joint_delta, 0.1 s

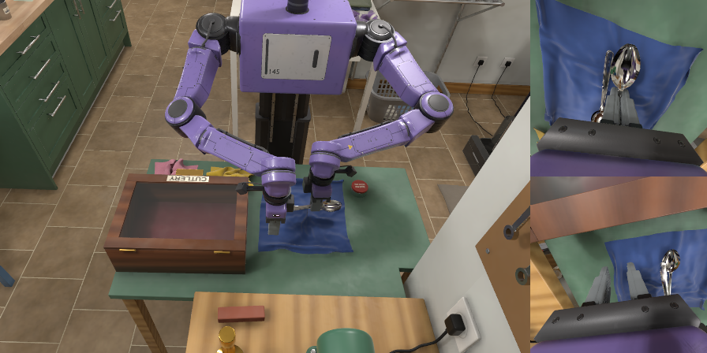R joints 65 17 112 76 -76 -119 3, 558 -59 96, 0 0 -100, -100 0 0, 31. L joints 73 32 89 101 -75 -101 15, 456 71 56, 0 1 -100, 100 6 0, 6. Torso joints 834. Base. Camera 1150 -117 931, -68 3 -73, 0 100 4

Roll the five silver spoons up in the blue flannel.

R499497499494493506497500 L490475494482481513499498 B500500500
